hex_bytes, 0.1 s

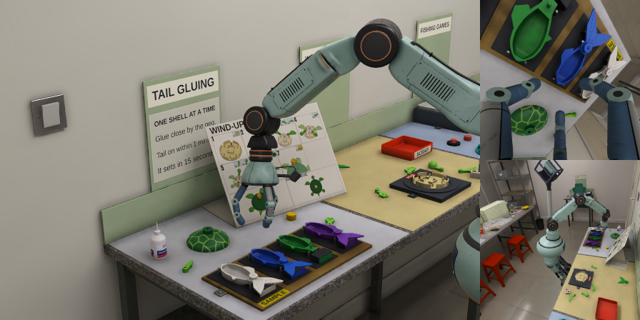R 29 720 1525, -6 95 -31, -60 -28 -75, 70, tips 0 -43 147, 37 21 146, -37 22 147. Base. Camera 823, -1 34 94, 100 3 0

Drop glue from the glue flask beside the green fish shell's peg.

7A88877F97A476C89881D800800800800800800800800800800800800
